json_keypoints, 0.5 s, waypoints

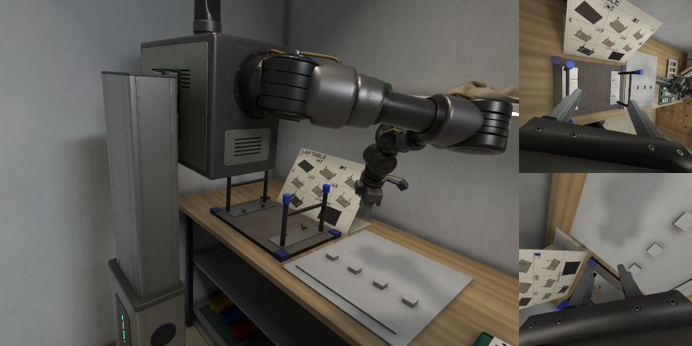R 539 -184 195, 32 27 -91, -65 -64 -42, 43. L 502 329 401, 26 -47 -84, -20 -88 43, 83. Base. Camera -337 -663 573, 63 73 -29, 77 -64 6
{"right": {"points": [500.7, -216.8, 303.6, 559.1, -164.3, 207.6, 518.6, -204.4, 181.5]}, "left": {"points": [470.4, 384.8, 502.5, 492.0, 283.2, 423.4, 512.2, 374.0, 379.3]}, "base": [0.0, 0.0, 0.000]}

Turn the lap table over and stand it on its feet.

{"right": {"points": [504.2, -188.9, 244.7, 556.5, -105.7, 169.1, 571.8, -161.3, 144.4]}, "left": {"points": [486.4, 456.4, 345.4, 459.9, 349.6, 284.4, 521.4, 379.2, 252.4]}, "base": [0.1, 0.0, 0.000]}
